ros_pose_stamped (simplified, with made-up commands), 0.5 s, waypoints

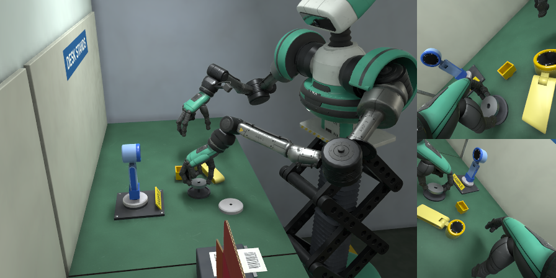R 441 -261 116, -1 -1 -100, 99 11 -1, 89, tips 15 -5 124, 24 99 125, 6 99 125, -10 40 66, -21 39 59. L 525 -18 46, -1 0 -100, -90 43 1, 43, tips 15 -17 124, 23 -75 125, 6 -76 125, -10 -43 56, -22 -42 51. Base. Camera 916 1002 666, -35 -85 -40, -92 39 -1
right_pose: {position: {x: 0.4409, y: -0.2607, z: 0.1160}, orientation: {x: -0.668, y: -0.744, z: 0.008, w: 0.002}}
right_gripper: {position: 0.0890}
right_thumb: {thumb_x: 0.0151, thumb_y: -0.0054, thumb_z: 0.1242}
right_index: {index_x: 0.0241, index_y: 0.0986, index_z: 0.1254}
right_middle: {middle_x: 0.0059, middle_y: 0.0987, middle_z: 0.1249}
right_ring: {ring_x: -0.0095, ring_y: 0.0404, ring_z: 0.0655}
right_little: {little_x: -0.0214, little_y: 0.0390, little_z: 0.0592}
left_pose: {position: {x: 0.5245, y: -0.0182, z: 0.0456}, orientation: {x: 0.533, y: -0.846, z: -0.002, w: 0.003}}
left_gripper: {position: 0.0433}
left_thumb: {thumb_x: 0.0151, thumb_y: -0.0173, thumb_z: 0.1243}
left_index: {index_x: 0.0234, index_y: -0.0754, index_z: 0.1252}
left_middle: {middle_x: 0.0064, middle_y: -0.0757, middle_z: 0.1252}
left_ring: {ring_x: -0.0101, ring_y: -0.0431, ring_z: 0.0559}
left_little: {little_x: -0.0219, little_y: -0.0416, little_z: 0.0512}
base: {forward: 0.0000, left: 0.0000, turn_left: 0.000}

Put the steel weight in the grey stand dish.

right_pose: {position: {x: 0.4409, y: -0.2607, z: 0.1161}, orientation: {x: -0.668, y: -0.744, z: 0.008, w: 0.001}}
right_gripper: {position: 0.0889}
right_thumb: {thumb_x: 0.0152, thumb_y: -0.0053, thumb_z: 0.1242}
right_index: {index_x: 0.0240, index_y: 0.0985, index_z: 0.1254}
right_middle: {middle_x: 0.0059, middle_y: 0.0989, middle_z: 0.1249}
right_ring: {ring_x: -0.0095, ring_y: 0.0401, ring_z: 0.0648}
right_little: {little_x: -0.0213, little_y: 0.0390, little_z: 0.0593}
left_pose: {position: {x: 0.5244, y: -0.0186, z: 0.0352}, orientation: {x: 0.533, y: -0.846, z: -0.002, w: 0.003}}
left_gripper: {position: 0.0283}
left_thumb: {thumb_x: 0.0168, thumb_y: -0.0364, thumb_z: 0.1210}
left_index: {index_x: 0.0224, index_y: -0.0662, index_z: 0.1239}
left_middle: {middle_x: 0.0062, middle_y: -0.0674, middle_z: 0.1231}
left_ring: {ring_x: -0.0102, ring_y: -0.0434, ring_z: 0.0558}
left_little: {little_x: -0.0214, little_y: -0.0412, little_z: 0.0516}
base: {forward: 0.0000, left: -0.0001, turn_left: 0.000}
